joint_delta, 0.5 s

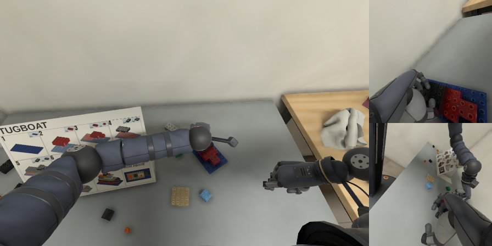R joints 36 104 -81 132 116 -28 -78, 245 -320 112, 0 0 -100, 27 96 0, 22, tips 17 21 106, 17 72 107, 6 43 74, -10 40 66, -21 39 59. L joints 53 2 -88 86 17 -74 72, 484 -135 47, 1 0 -100, -95 30 -2, 15, tips 16 -25 107, 17 -67 109, 6 -45 63, -11 -43 55, -22 -42 50. Torso joints 721. Base. Camera 124 -11 665, 60 -8 -79, -13 -99 0

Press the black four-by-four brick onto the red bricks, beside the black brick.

R501497502496502496500501t500500500i500500500m500501500r500500500l500500500 L491495496475493520498485t501489495i502513494m500500500r500500500l500500500 B500500500
